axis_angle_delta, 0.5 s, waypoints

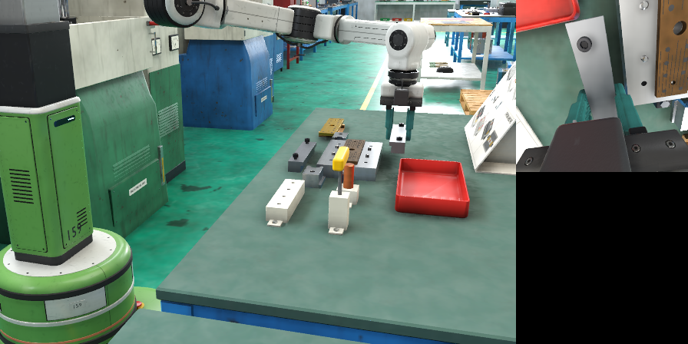R 853 104 66, -1 0 -100, -100 -3 1, 35. Base. Camera 911 -1238 398, -28 91 -31, 96 29 -1

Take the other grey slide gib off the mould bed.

position: 1.3 1.2 -3.8; rotation: 0.56 -0.83 0.02 0.3; gripper: 0.0
base: 0.0 0.0 0.0
